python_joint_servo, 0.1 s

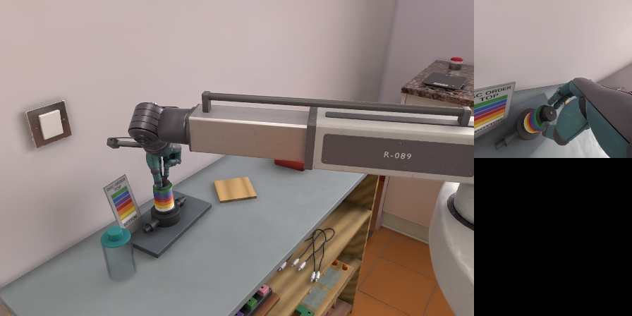R joints -5 90 206 -36 -83 81, 777 -38 1006, -1 0 -100, 28 -96 -1, 36, tips 15 22 121, 24 73 123, 7 73 123, -8 29 70, -18 31 61. Torso joints 713. Base. Camera 328 713 1535, 27 -83 -48, -95 -31 -1
arm.servo_j([-0.092, 1.562, 0.206, -0.632, -1.452, 1.413])
arm.gripper.move(0.036)
arm.move_thumb(0.015, 0.022, 0.121)
arm.move_index(0.024, 0.073, 0.123)
arm.move_middle(0.007, 0.073, 0.123)
arm.move_ring(-0.008, 0.029, 0.070)
arm.move_little(-0.018, 0.031, 0.061)
torso.move(0.713)
base.move(0.000, 0.000, 0.000)

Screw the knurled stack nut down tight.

arm.servo_j([-0.046, 1.562, 0.160, -0.506, -1.153, 0.952])
arm.gripper.move(0.037)
arm.move_thumb(0.015, 0.021, 0.121)
arm.move_index(0.024, 0.074, 0.123)
arm.move_ring(-0.009, 0.031, 0.077)
arm.move_little(-0.018, 0.032, 0.070)
